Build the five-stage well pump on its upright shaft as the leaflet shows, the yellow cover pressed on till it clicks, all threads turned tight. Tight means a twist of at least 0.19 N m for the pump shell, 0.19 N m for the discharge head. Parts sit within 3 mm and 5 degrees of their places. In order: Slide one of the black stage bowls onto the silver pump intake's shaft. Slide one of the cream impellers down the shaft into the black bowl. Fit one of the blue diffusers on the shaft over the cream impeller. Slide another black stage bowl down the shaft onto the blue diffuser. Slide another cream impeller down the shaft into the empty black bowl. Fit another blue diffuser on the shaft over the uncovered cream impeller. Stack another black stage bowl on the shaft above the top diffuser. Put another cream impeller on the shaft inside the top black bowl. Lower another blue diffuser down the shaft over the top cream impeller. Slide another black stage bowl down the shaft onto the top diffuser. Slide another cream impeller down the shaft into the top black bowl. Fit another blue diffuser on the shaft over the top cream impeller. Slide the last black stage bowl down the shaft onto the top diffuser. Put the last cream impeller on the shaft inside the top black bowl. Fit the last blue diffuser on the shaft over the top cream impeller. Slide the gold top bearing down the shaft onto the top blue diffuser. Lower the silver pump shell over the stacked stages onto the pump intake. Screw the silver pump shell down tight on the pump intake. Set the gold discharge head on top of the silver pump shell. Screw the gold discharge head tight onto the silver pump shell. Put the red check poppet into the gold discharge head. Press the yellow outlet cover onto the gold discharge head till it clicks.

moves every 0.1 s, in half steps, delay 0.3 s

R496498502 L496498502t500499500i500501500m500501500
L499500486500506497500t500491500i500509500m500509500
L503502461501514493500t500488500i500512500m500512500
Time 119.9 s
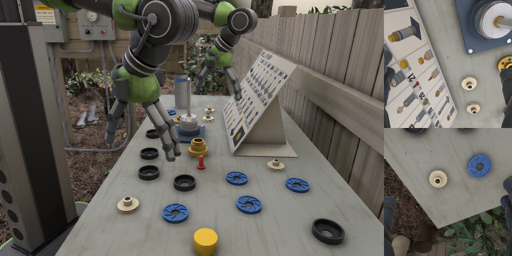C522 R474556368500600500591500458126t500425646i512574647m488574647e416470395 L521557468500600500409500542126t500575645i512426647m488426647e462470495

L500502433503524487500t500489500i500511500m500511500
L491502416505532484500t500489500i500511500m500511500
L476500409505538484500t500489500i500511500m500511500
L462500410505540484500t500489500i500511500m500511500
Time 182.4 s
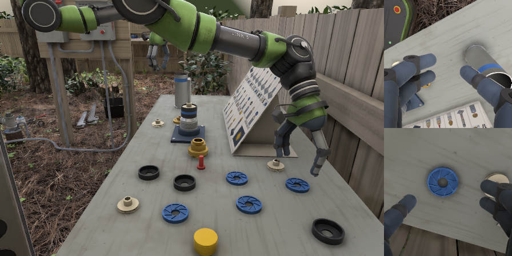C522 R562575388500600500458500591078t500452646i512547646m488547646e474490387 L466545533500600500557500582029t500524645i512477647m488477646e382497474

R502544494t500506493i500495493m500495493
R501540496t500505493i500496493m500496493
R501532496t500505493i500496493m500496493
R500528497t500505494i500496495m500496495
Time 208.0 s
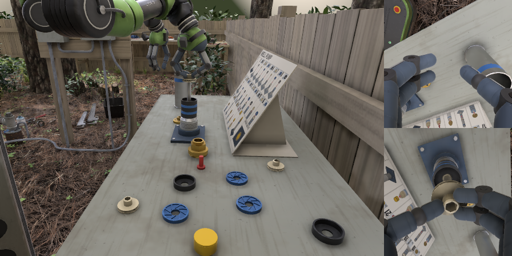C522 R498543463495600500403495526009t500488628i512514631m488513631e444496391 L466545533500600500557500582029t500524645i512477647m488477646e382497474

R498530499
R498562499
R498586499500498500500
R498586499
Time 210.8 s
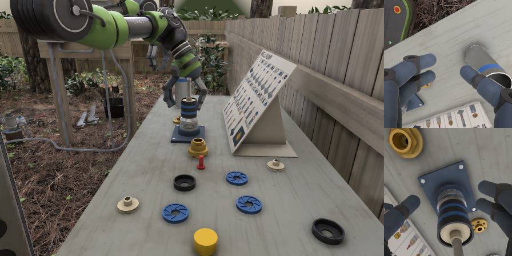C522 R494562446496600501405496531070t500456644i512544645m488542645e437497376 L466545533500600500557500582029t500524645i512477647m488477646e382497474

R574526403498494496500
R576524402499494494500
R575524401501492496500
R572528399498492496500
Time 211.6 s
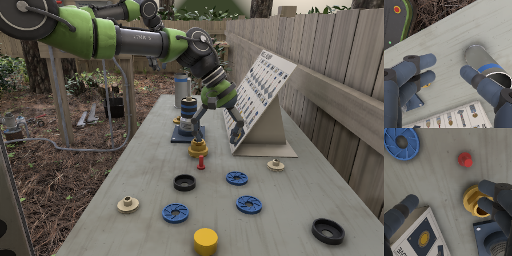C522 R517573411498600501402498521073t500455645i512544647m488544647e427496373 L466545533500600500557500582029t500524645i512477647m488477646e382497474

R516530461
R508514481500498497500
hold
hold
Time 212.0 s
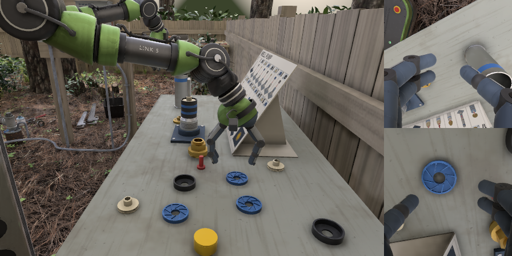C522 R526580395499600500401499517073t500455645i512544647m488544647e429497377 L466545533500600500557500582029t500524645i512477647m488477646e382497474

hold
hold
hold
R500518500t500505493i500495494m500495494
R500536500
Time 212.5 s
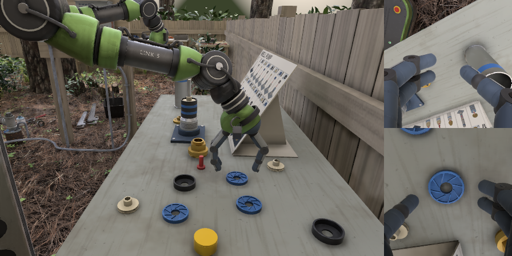C522 R527582393500600500401500516073t500455645i512544647m488544647e430497378 L466545533500600500557500582029t500524645i512477647m488477646e382497474

R500544500t500505493i500495493m500495493
R500540500t500505493i500496493m500496493
R502530501t500505493i500496493m500496493
R500520500t500505493i500496493m500496493
R498512499t500505496i500496495m500496495
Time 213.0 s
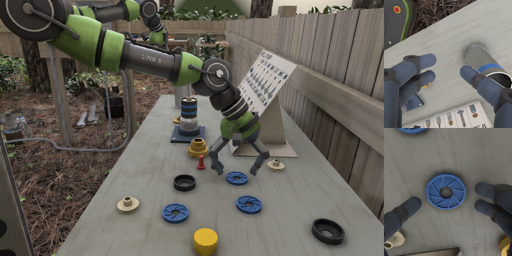C522 R527587393500600500401500516061t500460638i512539641m488539640e432497378 L466545533500600500557500582029t500524645i512477647m488477646e382497474

Rt500505498i500495497m500495497
R498500499t500504499i500495499m500495499
Rt500504499
Rt500502499i500499499m500499499
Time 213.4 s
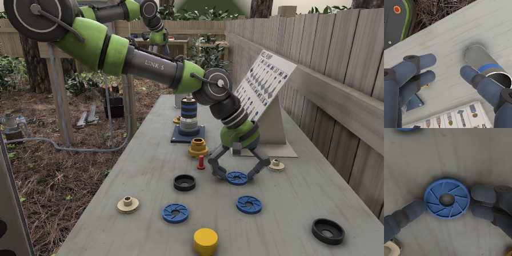C522 R528591393500600500401500516049t500467630i512533632m488533632e434497379 L466545533500600500557500582029t500524645i512477647m488477646e382497474

Rt500504498i500498498m500498498
Ri500498499m500498499
R498498499t500505498i500496499m500497499
R498496499m500496499
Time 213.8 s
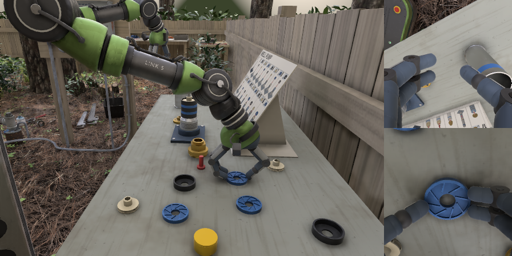C522 R528591393500600500401500516042t500470629i512529631m488529631e434497379 L466545533500600500557500582029t500524645i512477647m488477646e382497474

R498494499t500505499
R498492499t500506498i500495499m500495499
R497490500t500507498
R497482500i500494498
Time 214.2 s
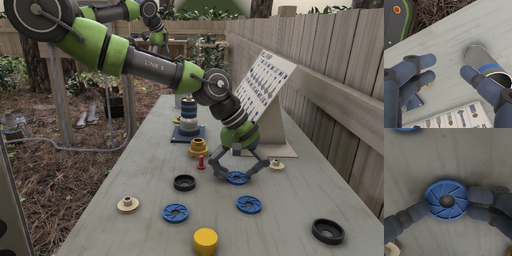C522 R528591393500600500401500516040t500472628i512529630m488529630e434497379 L466545533500600500557500582029t500524645i512477647m488477646e382497474

R496474505
R491462514
R487452528
R477440551
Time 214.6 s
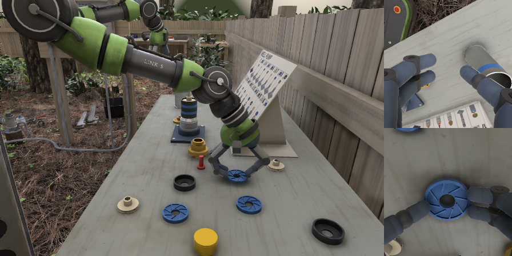C522 R528590393500600500401500516040t500472629i512529631m488529630e433497378 L466545533500600500557500582029t500524645i512477647m488477646e382497474

R468432572
R460426588
R458424597
R455424600499500502500
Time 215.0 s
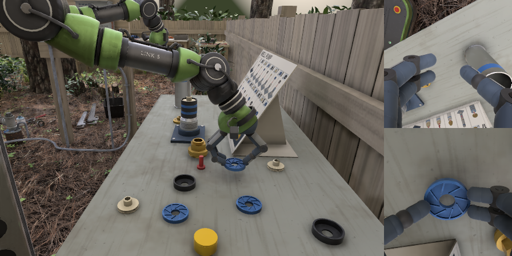C522 R526582398500600500401500516040t500472629i512529631m488529630e430497377 L466545533500600500557500582029t500524645i512477647m488477646e382497474

R455422600
R455420600
R455418600
R455418600502500501500
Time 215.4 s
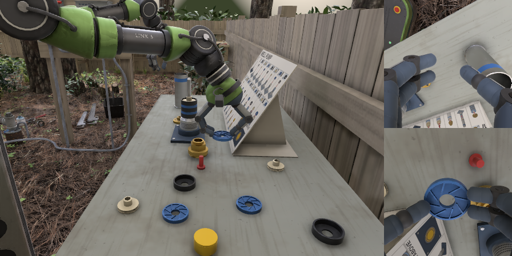C522 R519569414501600500401501516040t500472629i512529631m488529630e428497373 L466545533500600500557500582029t500524645i512477647m488477646e382497474

R455420600
R455424603
R454428604
R453436606
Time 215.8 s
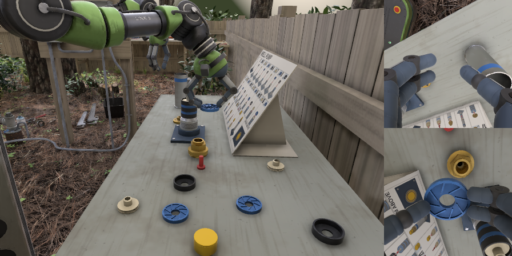C522 R511555431501600499401501516040t500472629i512529631m488529630e432497373 L466545533500600500557500582029t500524645i512477647m488477646e382497474

R454448602
R461470587
R469488567
R481500539
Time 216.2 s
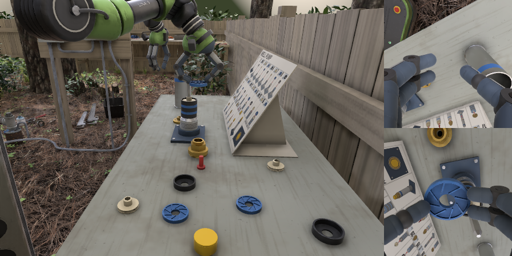C522 R504544447501600499401501516040t500472629i512529631m488529630e439497381 L466545533500600500557500582029t500524645i512477647m488477646e382497474

hold
hold
R498498499
hold
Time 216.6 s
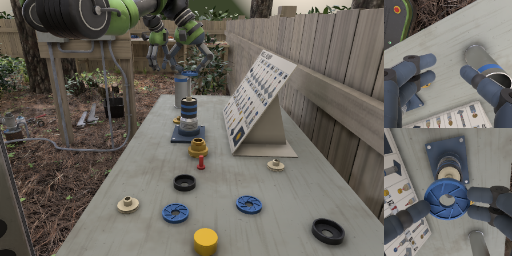C522 R497539463500600499401501516040t500472629i512529631m488529630e443497389 L466545533500600500557500582029t500524645i512477647m488477646e382497474

R498500499
R500506497498500499500
R498516496
R498530496
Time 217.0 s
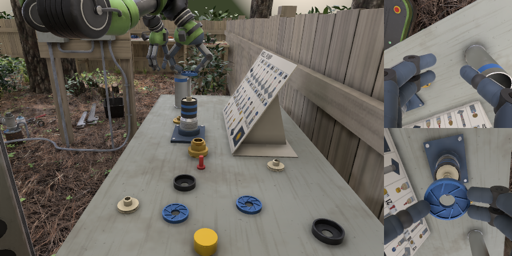C522 R497539464500600500401500516040t500472629i512529631m488529630e443497389 L466545533500600500557500582029t500524645i512477647m488477646e382497474

R498546496
R498570496
R498588499
R498580499
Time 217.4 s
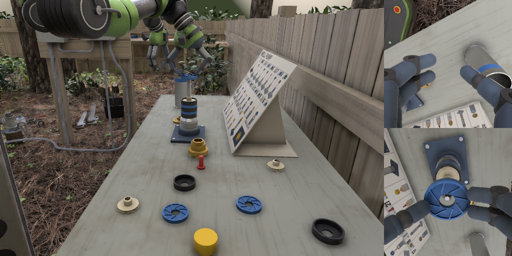C522 R497542463501600499401501516040t500472629i512529631m488529630e443497389 L466545533500600500557500582029t500524645i512477647m488477646e382497474

R498558499
R498532499501500498500
R498518499
hold
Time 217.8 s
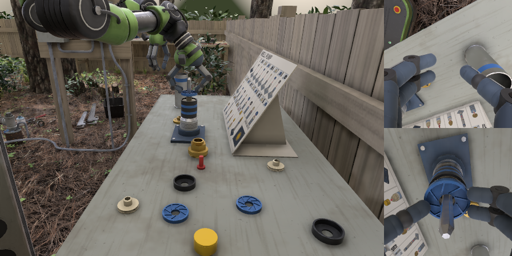C522 R497556463501600498401501516040t500472629i512529631m488529630e443497389 L466545533500600500557500582029t500524645i512477647m488477646e382497474

hold
R498502499
hold
hold
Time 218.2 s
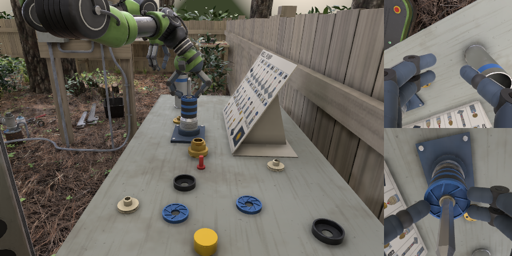C522 R497559463501600499401501516040t500472629i512529631m488529630e443497389 L466545533500600500557500582029t500524645i512477647m488477646e382497474

Rt500503499i500497499m500497499
R498500499t500500501i500499500m500499500
R498498499t500498500i500502500m500502500
R498494496t500497500i500503500m500503500
R502474491t500495501i500505502m500505503
R508454478t500491508i500508508m500508509
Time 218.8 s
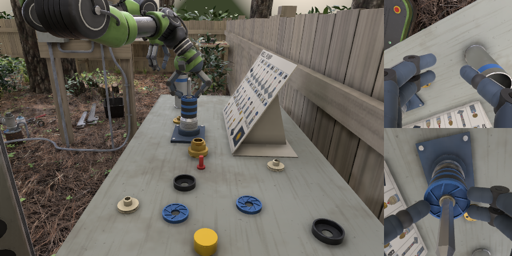C522 R497559463501600499401502516040t500472629i512529631m488529630e443497389 L466545533500600500557500582029t500524645i512477647m488477646e382497474

R523450446500504500500t500486516i500510514m500511514
R538464412500506500500
R551484389500508500500t500492508i500508508m500508507
R556500380500508500500m500504503
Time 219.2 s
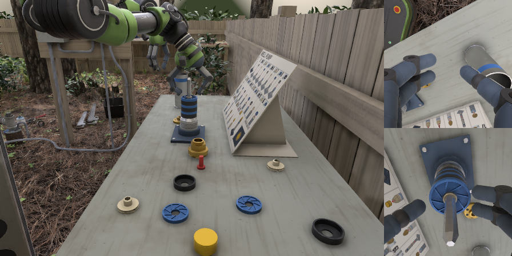C522 R498555461501600499401501516055t500464634i512536636m488536637e442497387 L466545533500600500557500582029t500524645i512477647m488477646e382497474

R558510380500508500500t500498501
R557518382500508500500
R559522383500508500500
R559528386500508500500
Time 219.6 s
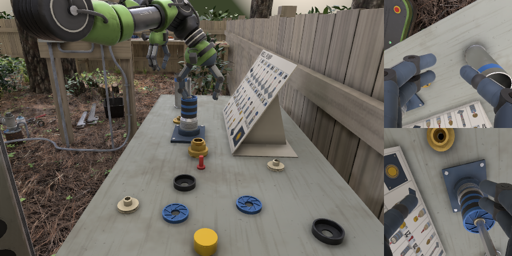C522 R506552445501600499402501520075t500454645i512546646m488546646e438497379 L466545533500600500557500582029t500524645i512477647m488477646e382497474

R561530387498508499500
R561534387500508497500
R562536388500508497500
R564538389498508499500
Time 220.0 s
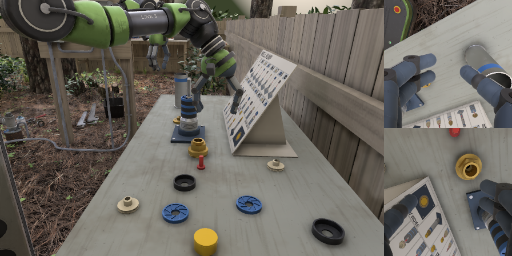C522 R518556423499600500403499526077t500453646i512546647m488546646e433497375 L466545533500600500557500582029t500524645i512477647m488477646e382497474

R565536391498508499500
R565536391498508499500
R567536389500508497500
R567534389498508499500
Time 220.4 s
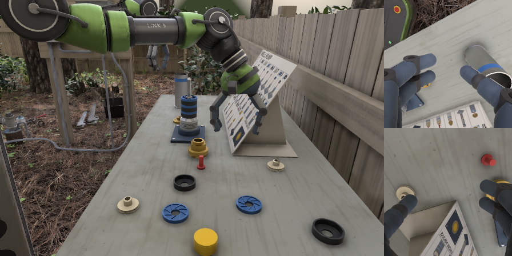C522 R529563403500600500405500530077t500453646i512546647m488546646e432497377 L466545533500600500557500582029t500524645i512477647m488477646e382497474

R567532389498508499500
R567532389498508499500
R565532388500508497500
R562532388500508497500
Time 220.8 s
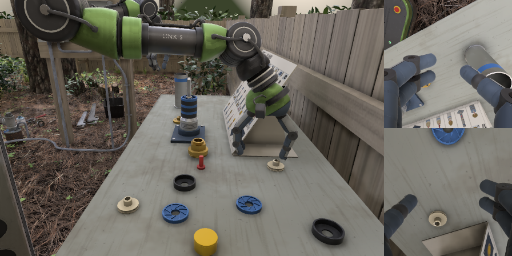C522 R541569384500600500406500535077t500453646i512546647m488546646e438497380 L466545533500600500557500582029t500524645i512477647m488477646e382497474

R561532390498508499500
R558532393500506500500
R549536408500506500500
R536536426
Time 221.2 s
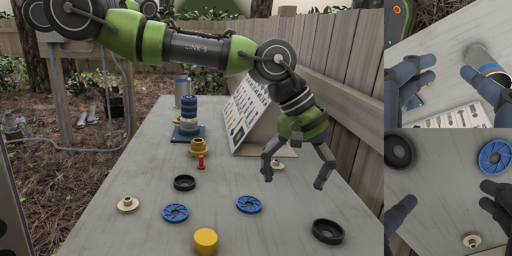C522 R551574367500600500408500539077t500453646i512546647m488546646e451497379 L466545533500600500557500582029t500524645i512477647m488477646e382497474

R520526457498504499500
R508510481
hold
hold
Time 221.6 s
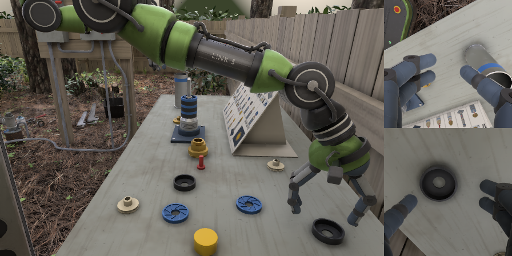C522 R561582349500600501409499542077t500453646i512546647m488546646e466493374 L466545533500600500557500582029t500524645i512477647m488477646e382497474

hold
hold
hold
hold
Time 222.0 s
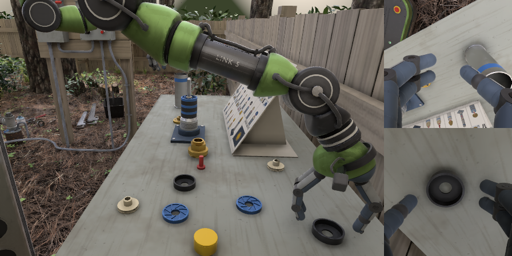C522 R562583347500600500410500543077t500453646i512546647m488546646e468492373 L466545533500600500557500582029t500524645i512477647m488477646e382497474

R497498503
hold
hold
hold
R500516497t500504498i500496498m500496497
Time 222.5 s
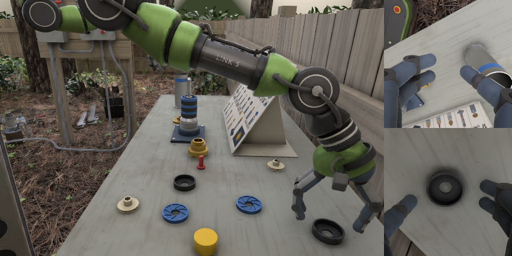C522 R562583348500600500410500543077t500453646i512546647m488546646e468492373 L466545533500600500557500582029t500524645i512477647m488477646e382497474

R501534496t500505496i500496497m500495496
R502542494t500506494i500495495m500494493
R504538495t500505493i500495493m500495493
R500528497500498500500t500505493i500495493m500495493
R498518499t500505493i500496493m500495493
